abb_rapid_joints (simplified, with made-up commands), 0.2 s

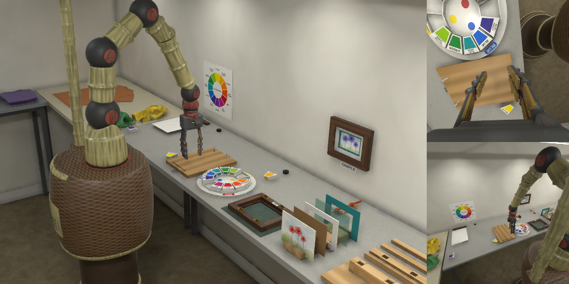R joints -17 4 42 108 -1 25 -71, 443 122 923, 1 -1 -100, -100 2 -1, 56. Torso joints 277. Base. Camera -385 -1808 1846, 40 83 -38, 90 -44 0
MoveAbsJ [-16.6,4.2,42.2,107.7,-1.1,25.3,-71.0], v10, fine, tool0;
g_MoveTo 56.1;
Set_torso [277.5];
Set_base [0.0,0.0,0.0];

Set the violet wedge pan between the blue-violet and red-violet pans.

MoveAbsJ [-25.3,5.9,41.5,105.6,0.1,26.3,-74.4], v400, fine, tool0;
Set_base [0.2,-0.1,0.0];
